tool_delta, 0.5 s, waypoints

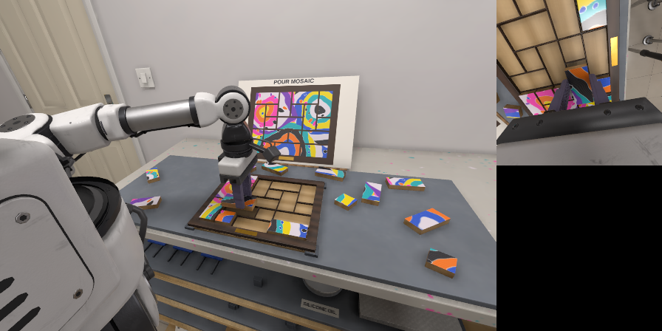R -41 327 449, 0 100 -1, -35 -1 -94, 37. Base. Camera 389, -4 47 88, 100 9 0

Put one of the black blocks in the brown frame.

R500499519500500498490 B500500500
